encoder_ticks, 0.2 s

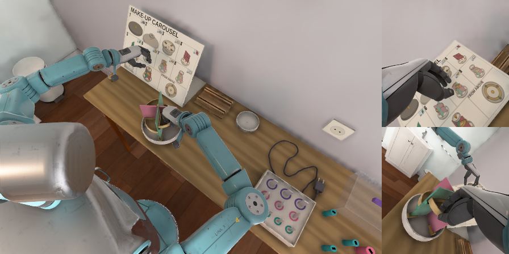R joints 73 20 -77 95 75 -46 -12, 460 87 155, 7 23 -97, 16 96 23, 0, tips 15 38 124, 24 53 125, 6 53 125. L joints 39 65 -33 103 50 -31 21, 598 349 212, 49 -13 -86, -84 22 -50, 15, tips 15 -32 125, 24 -62 125, 7 -61 125. Torso joints 319. Base. Camera 172 -249 923, 37 29 -88, 63 -78 1
2875,2271,1168,3129,2904,1529,1916,0,15,38,124,24,53,125,6,53,125,2488,2786,1671,3218,2618,1700,2289,15,15,-32,125,24,-62,125,7,-61,125,319,0,0,2048

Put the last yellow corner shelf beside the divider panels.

2867,2271,1165,3125,2900,1536,1911,0,16,47,121,22,48,123,6,49,123,2488,2786,1670,3218,2619,1701,2288,15,15,-32,125,24,-62,125,7,-61,125,319,0,0,2048
